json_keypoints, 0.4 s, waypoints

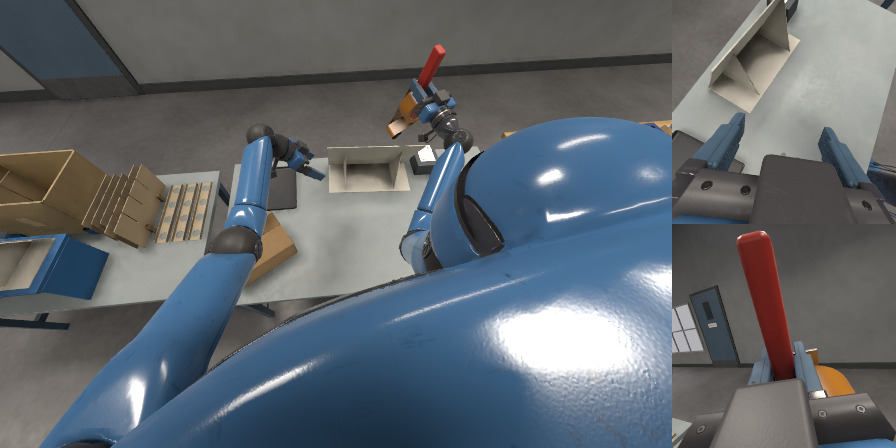R 563 -604 544, 97 -9 21, -9 -100 -1, 26. L 600 -249 347, -8 -63 -77, -99 12 0, 94. Base. Head -30 62. Camera 87 -37 946, 41 -23 -88, -50 -86 0
{"right": {"points": [445.9, -593.4, 519.2, 564.8, -581.3, 544.4, 560.6, -627.4, 544.1]}, "left": {"points": [609.5, -173.1, 439.3, 543.6, -242.5, 347.1, 656.8, -255.7, 346.6]}, "base": [0.0, 0.0, 0.000], "head": [-0.527, 1.080]}

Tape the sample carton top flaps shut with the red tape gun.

{"right": {"points": [445.6, -590.8, 521.1, 563.3, -591.5, 546.7, 561.4, -611.8, 546.6]}, "left": {"points": [609.1, -170.6, 440.0, 543.3, -240.2, 347.9, 656.5, -253.4, 347.5]}, "base": [-10.4, 54.9, 0.042]}
